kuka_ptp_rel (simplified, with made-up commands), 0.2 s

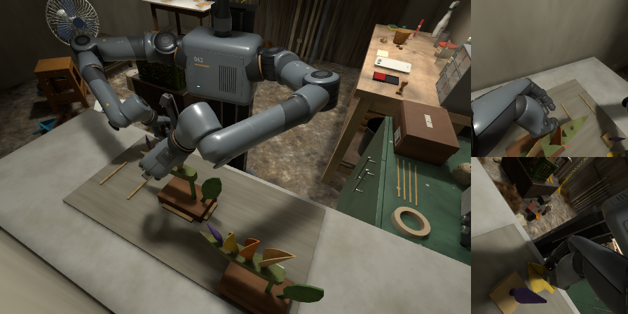R joints 59 81 -76 122 -67 82 42, 309 -160 40, 11 24 -96, -99 -2 -12, 0, tips 16 40 123, 24 52 124, 6 53 123, -13 40 61. L joints 90 57 -83 79 -51 57 -155, 575 -10 228, -49 -47 -74, -86 39 32, 14, tips 17 -31 123, 25 -62 125, 6 -62 124, -13 -40 67. Torso joints 613. Base. Camera 935 305 691, -68 -18 -71, -29 96 4

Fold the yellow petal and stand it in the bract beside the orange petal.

R: PTP_REL {A1 0.68, A2 0.79, A3 0.80, A4 0.79, A5 1.11, A6 0.80, A7 0.46}
R: SET_ring({ring_x 0.0, ring_y 0.0, ring_z -0.9})
